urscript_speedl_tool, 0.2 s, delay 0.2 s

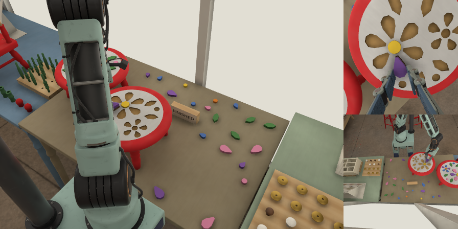R -241 723 744, 0 100 0, 37 0 -93, 30. Base. Camera 917, -1 73 69, 100 1 0

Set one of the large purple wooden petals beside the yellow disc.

speedl(in_tool([0.002, -0.004, 0.022, 0.00, 0.00, 0.00]), a=5)
rq_move(255)
set_base([0.000, 0.000, 0.00])
